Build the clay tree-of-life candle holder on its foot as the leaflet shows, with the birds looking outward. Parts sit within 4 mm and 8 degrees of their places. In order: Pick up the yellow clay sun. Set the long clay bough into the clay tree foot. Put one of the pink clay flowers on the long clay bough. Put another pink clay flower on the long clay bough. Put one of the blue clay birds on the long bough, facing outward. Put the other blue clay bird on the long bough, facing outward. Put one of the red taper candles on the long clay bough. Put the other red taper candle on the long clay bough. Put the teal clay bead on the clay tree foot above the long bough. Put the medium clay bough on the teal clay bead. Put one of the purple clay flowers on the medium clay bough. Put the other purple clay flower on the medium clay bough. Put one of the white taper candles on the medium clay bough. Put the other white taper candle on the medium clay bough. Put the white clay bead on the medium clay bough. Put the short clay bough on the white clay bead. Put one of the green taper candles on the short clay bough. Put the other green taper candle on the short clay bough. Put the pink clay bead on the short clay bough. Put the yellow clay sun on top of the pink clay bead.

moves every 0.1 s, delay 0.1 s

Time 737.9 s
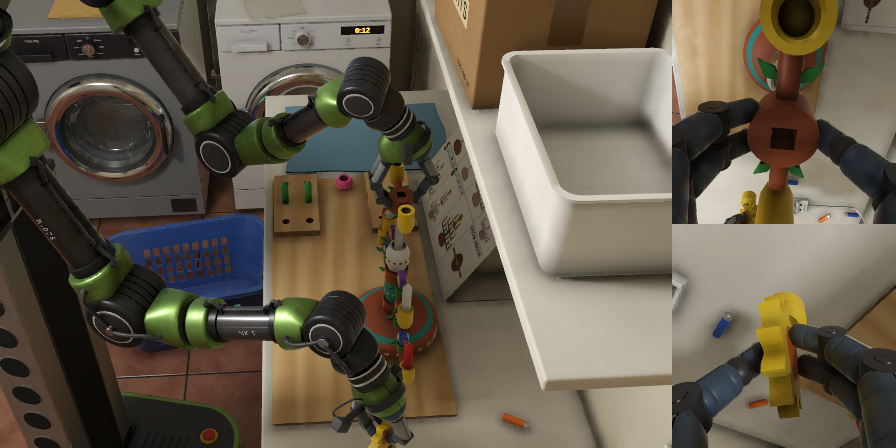C541 R519768429512599511429500571011t500485646i512511646m488514646e419730461 L529724519500600500600500506031t500524644i512476646m488476646e450719553

hold
L499501501500500501500
L499502501
L499504501501499502500
L499504501
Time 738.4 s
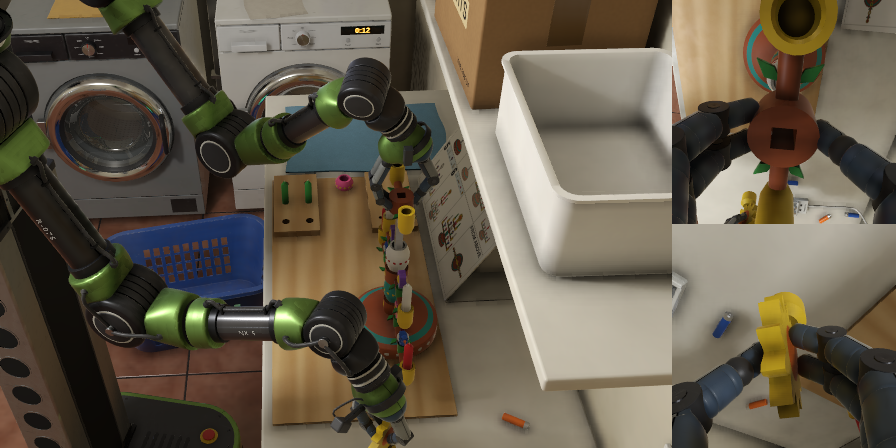C541 R519769429512599511429500571011t500485646i512511646m488514646e419730461 L529725519499600500600501506031t500524644i512476646m488476646e450719553

L499505501
L499505501500500501500
L499505501
L499505501
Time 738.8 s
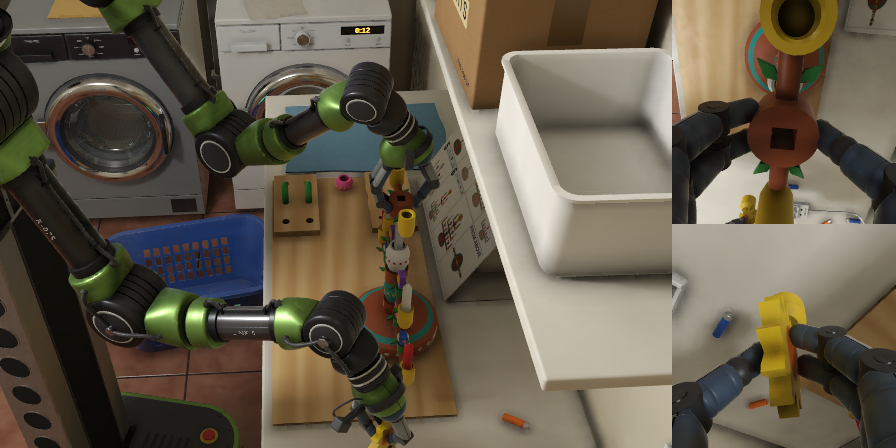C541 R519769429512599511429500571011t500485646i512511646m488514646e419730461 L529727519498600501600502506031t500524644i512476646m488476646e450719553

L499505501
L499505501
L499505501
Rt500522489m500483493 L499504501t500483495i500515495m500516495
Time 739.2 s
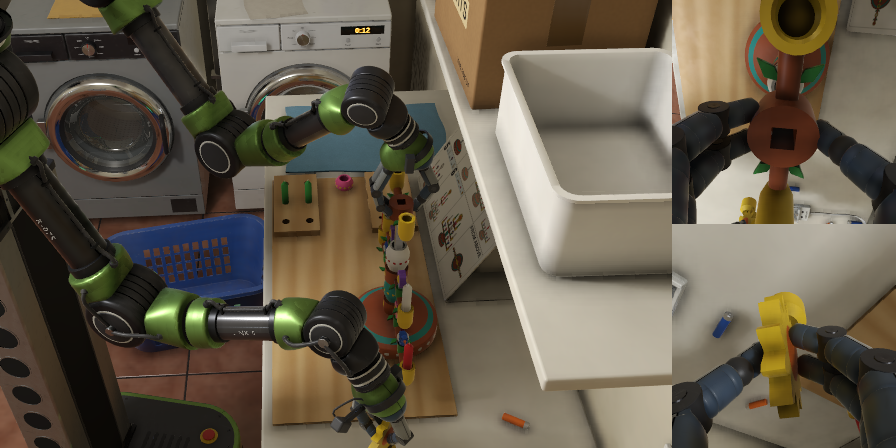C541 R519768429512599511429500571011t500485646i512511646m488514646e419730461 L529729519497600501600503506031t500524644i512476646m488476646e450720553

L498503501
hold
hold
hold
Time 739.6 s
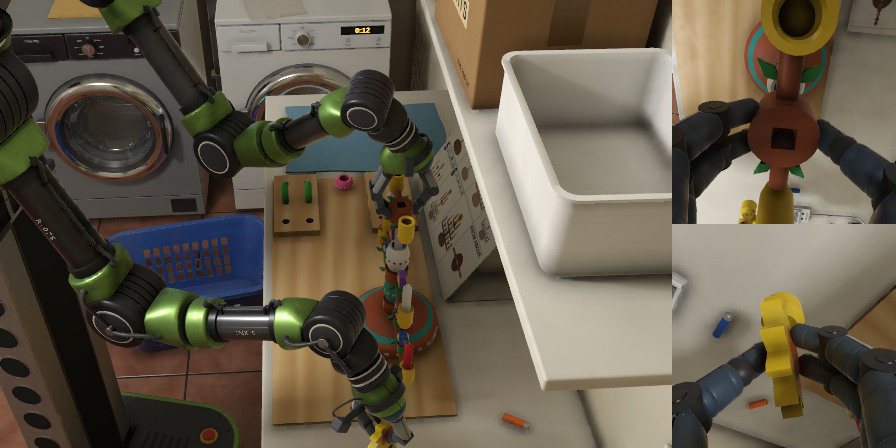C541 R519769429512599511429500571011t500486645i512512647m488515646e419730461 L529730519497600501600503506031t500525645i512476646m488476646e449720554

L499506502
L499514502
L498528502500500499500
L498536502
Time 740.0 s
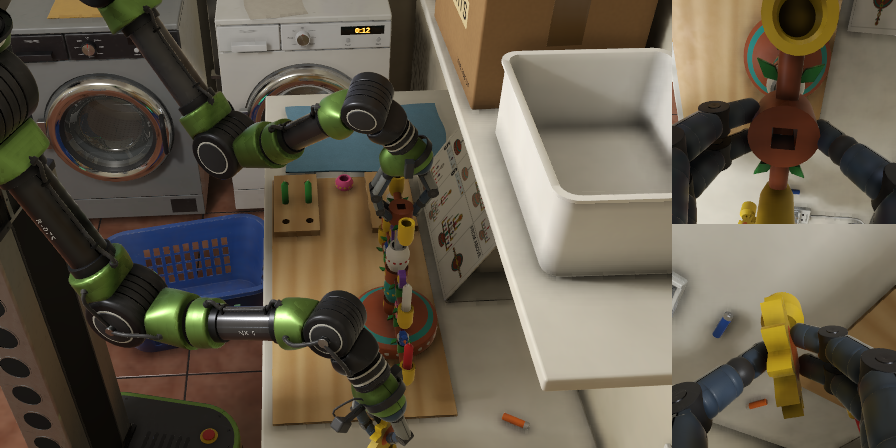C541 R519769429512599511429500571011t500486645i512512647m488515646e419730461 L529733519497600501600503506031t500525645i512476646m488476646e448721555

L498537501
L498532501499501499500
L499521501
L499512502
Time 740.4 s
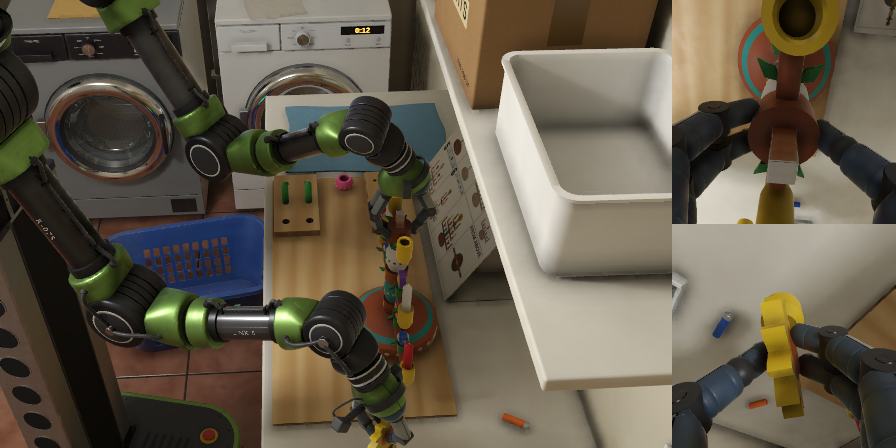C541 R519768429512599511429500571011t500486645i512512647m488515646e419730461 L529745519498600501600502506031t500525645i512476646m488476646e443725557

L499505501500500499500
hold
hold
Rt500520491i500484493m500481492
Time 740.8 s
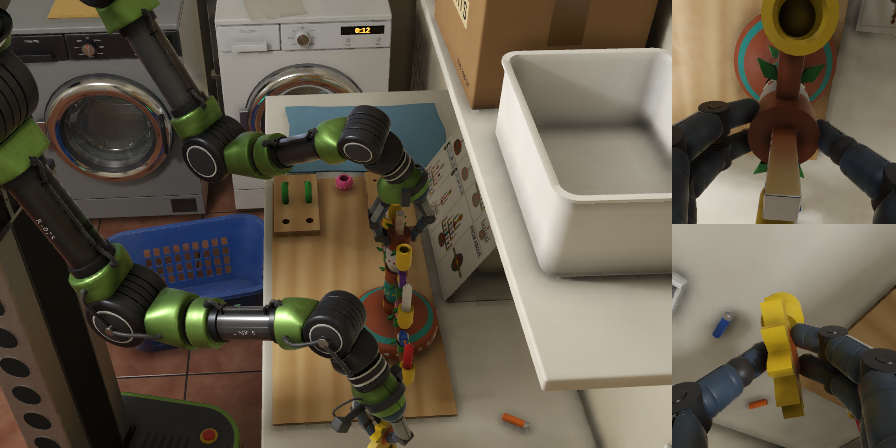C541 R519769429512599511429500571011t500486645i512512647m488515646e419730461 L529747519499600501600501506031t500525645i512476646m488476646e443725557

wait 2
Lt500491498i500508498m500508498
L499498502t500500501i500501500m500501500
Lt500501500i500498500m500498500
L499499501t500502500i500497500m500497500
